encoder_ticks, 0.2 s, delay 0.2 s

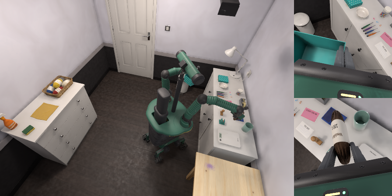R joints 23 6 -23 95 30 61 -62, 466 -450 236, 52 4 -85, 10 -99 2, 42. L joints -9 -18 4 115 -15 45 26, 472 152 281, 64 6 -76, 10 -100 0, 1. Torso joints 478. Base. Camera -714 -749 1447, 31 58 -75, 89 -46 0
2313,2114,1789,3134,2390,2742,1338,42,1941,1846,2088,3353,1872,2565,2340,1,478,0,0,2048

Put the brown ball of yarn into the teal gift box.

2221,1998,1871,3211,2294,2730,1495,33,1941,1846,2088,3353,1872,2566,2341,0,478,0,0,2048
